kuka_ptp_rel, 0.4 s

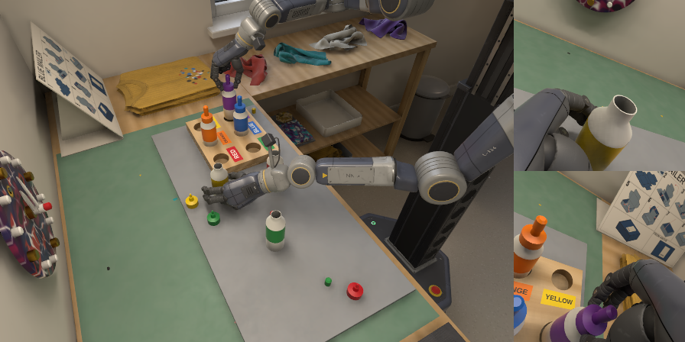R joints 89 73 -89 100 52 -61 35, 473 -456 160, 2 -2 -100, 94 -34 2, 23, tips 16 23 124, 24 64 125, 5 59 124, -10 43 56, -22 42 51. L joints -31 35 -8 47 -21 -16 98, 629 -181 54, 30 -81 -50, -94 -35 0, 58, tips 15 -10 124, 23 -83 126, 6 -83 126, -10 -40 66, -22 -39 59. Torso joints 629. Base. Camera 804 423 731, -31 -63 -71, -89 45 -1

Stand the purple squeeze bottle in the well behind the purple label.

R: PTP_REL {A1 0.75, A2 -1.32, A3 -2.12, A4 -0.70, A5 -1.35, A6 2.80, A7 0.09}
R: GRIP(7.6)
L: PTP_REL {A1 0.04, A2 0.02, A3 -0.01, A4 -0.08, A5 0.04, A6 0.07, A7 -0.02}
L: GRIP(58.1)
